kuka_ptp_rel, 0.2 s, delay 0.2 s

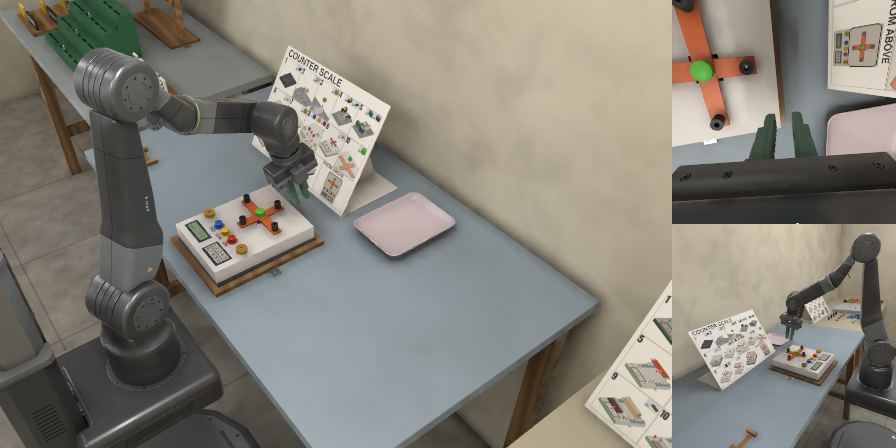R joints -18 20 97 -5 51 -69, 510 67 123, 22 1 -98, 98 0 22, 17. Torso joints 382. Base. Camera -114 -931 1050, 44 61 -65, 80 -60 -1

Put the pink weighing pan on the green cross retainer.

PTP_REL {A1 6.46, A2 2.66, A3 -1.10, A4 2.07, A5 -6.70, A6 -7.76}
